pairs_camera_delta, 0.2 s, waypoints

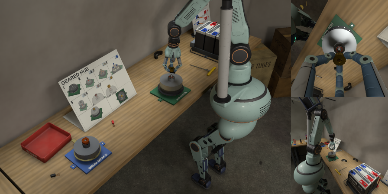R 154 -167 1718, 0 77 63, -85 -34 41, 28, tips 0 -22 146, 19 10 146, -19 11 146. Base. Camera 1133, -1 -77 -63

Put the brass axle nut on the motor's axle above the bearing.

position x=+0 y=+9 z=+1 rotation rx=-0.2 ry=-0.1 rz=-0.9 grip=-15 thumb thumb_x=+0 thumb_y=+11 thumb_z=-5 index index_x=-14 index_y=-8 index_z=-7 middle middle_x=+14 middle_y=-8 middle_z=-7
